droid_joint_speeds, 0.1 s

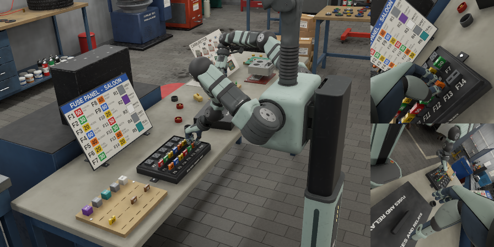R joints 123 40 12 45 4 -96 -125, 520 -427 195, 0 0 -100, -14 99 0, 81, tips 13 -10 103, 18 89 104, 3 90 105, -11 90 102. L joints 122 -12 48 112 56 22 31, 462 -9 46, 7 0 -100, -100 -3 -7, 1, tips 12 -32 104, 20 -46 106, 5 -47 105, -8 -37 47. Torso joints 720. Base. Camera -355 1321 920, 48 -75 -44, -86 -51 -6

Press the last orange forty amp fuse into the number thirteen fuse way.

[0.04, 0.01, -0.03, 0.05, 0.00, 0.03, 0.00, 0.00, 0.000, 0.000, 0.000, 0.000, 0.000, 0.000, 0.000, 0.000, 0.000, 0.000, 0.000, 0.000, 0.08, 0.03, 0.05, 0.05, 0.02, -0.04, 0.01, 0.99, 0.000, 0.000, 0.000, 0.010, -0.003, -0.007, 0.002, -0.013, -0.006, 0.000, 0.000, 0.000, 0.002, 0.000, 0.000, 0.00]
